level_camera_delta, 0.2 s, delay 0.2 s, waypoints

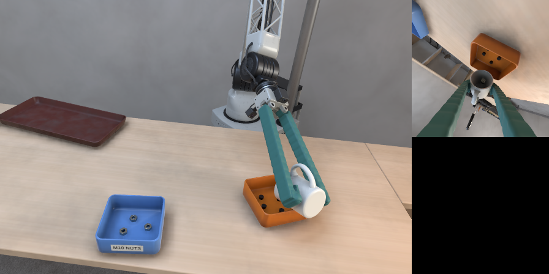R 271 495 532, 21 43 -88, 85 37 39, 80. Camera 602, 4 54 84, 100 -7 0

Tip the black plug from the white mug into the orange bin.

R497501498503504492491
